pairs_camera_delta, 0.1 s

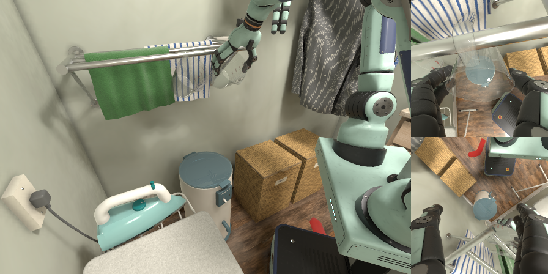R 299 -446 753, 4 85 53, -33 51 -79, 152, tips 0 -92 177, 15 90 178, -15 90 178. L 103 -278 753, -26 47 84, 93 -13 36, 110, tips 0 69 176, 15 -64 178, -15 -64 178. Camera 1425, -4 -85 -53

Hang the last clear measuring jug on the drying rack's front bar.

L: position x=+1 y=+0 z=-3 rotation rx=-0.1 ry=+0.0 rz=-0.1 grip=-1 thumb thumb_x=+0 thumb_y=+0 thumb_z=+0 index index_x=+0 index_y=+1 index_z=+0 middle middle_x=+0 middle_y=+1 middle_z=+0
